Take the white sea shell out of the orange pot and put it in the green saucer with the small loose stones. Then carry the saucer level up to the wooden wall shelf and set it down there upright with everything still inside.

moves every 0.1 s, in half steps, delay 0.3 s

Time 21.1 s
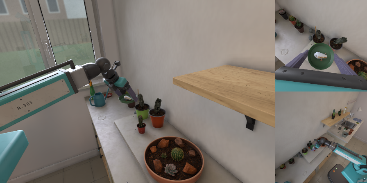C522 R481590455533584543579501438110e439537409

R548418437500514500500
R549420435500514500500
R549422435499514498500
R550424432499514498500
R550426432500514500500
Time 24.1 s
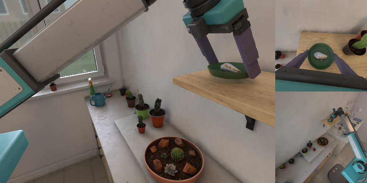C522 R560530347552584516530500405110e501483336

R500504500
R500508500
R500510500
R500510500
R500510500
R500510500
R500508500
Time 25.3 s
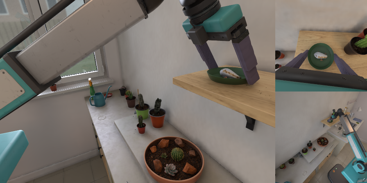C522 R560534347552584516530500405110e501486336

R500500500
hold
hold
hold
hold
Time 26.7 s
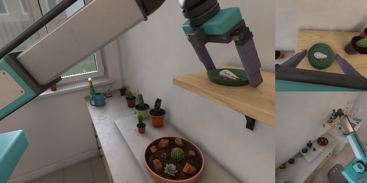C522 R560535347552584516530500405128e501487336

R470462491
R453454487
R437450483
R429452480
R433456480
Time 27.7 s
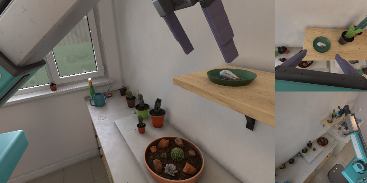C522 R538517341552584516530500404128e481472330

hold
R500500500
hold
hold
hold
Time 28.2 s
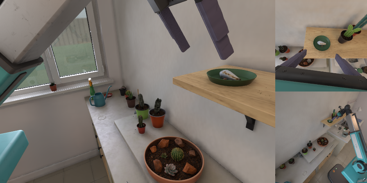C522 R537516340552584516530500404128e480471330

hold
hold
hold
hold
hold
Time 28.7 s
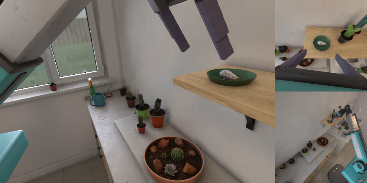C522 R537516340552584516530500405128e480471330

done
